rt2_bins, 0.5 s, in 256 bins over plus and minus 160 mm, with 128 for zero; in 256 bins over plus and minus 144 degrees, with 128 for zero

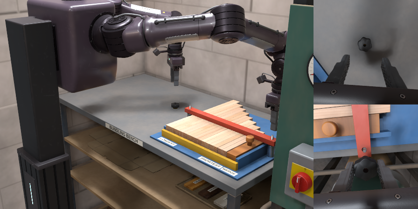R 528 -487 134, 0 0 -100, 100 -1 0, 40. L 616 117 134, 0 0 -100, 51 86 0, 55. Base. Camera -595 -1143 685, 61 70 -36, 75 -66 -1

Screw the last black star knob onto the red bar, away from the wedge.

0 128 127 128 128 128 128 186 128 127 123 128 128 128 127 128 128 128
